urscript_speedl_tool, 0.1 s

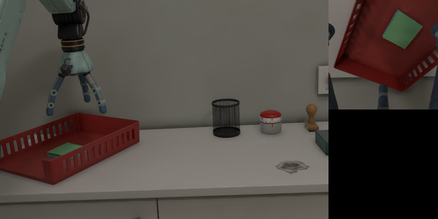R -248 297 1202, 0 100 1, -83 -1 56, 142, tips 0 -82 146, 71 41 147, -71 41 147. Camera 440, -2 26 97, 100 7 0

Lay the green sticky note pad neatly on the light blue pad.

speedl(in_tool([-0.010, -0.030, -0.032, 0.00, 0.00, 0.00]), a=5)
rq_move(0)
set_thumb([0.000, 0.000, 0.000])
set_index([0.000, 0.000, 0.000])
set_middle([0.000, 0.000, 0.000])
